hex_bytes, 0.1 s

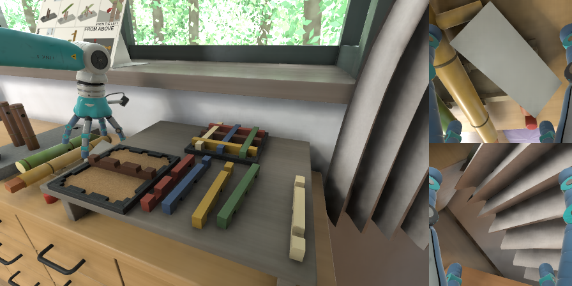R 344 136 200, 5 59 80, 99 4 -9, 126, tips 0 -73 123, 72 0 123, 0 72 123, -72 0 123. L -322 242 504, -14 99 -6, 98 15 16, 126, tips 0 73 123, 73 0 123, 0 -73 123, -73 0 123. Base. Camera 316, 0 44 90, 100 0 0

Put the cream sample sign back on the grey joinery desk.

8008008008008008000008008008008008008008008008008008008008047FF80A7F37FB803000800800800800800800800800800800800800800800800
